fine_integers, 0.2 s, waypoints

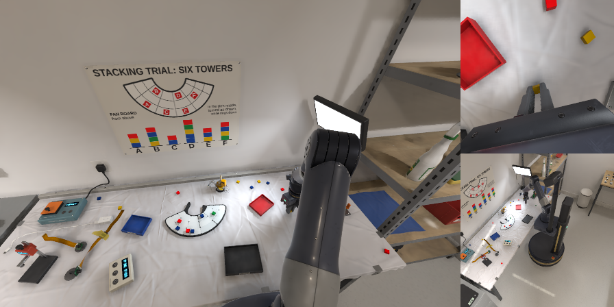R 487 -212 23, 1 0 -100, 30 -96 0, 14. Base. Head -8 38. Camera 27 141 758, 78 -11 -62, -14 -99 0
48706,-21185,2320,31049,4686,76,1369,0,0,0,-1383,6621

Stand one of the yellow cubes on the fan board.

48129,-18076,4320,31057,4691,54,0,30,8,3,-1383,6623
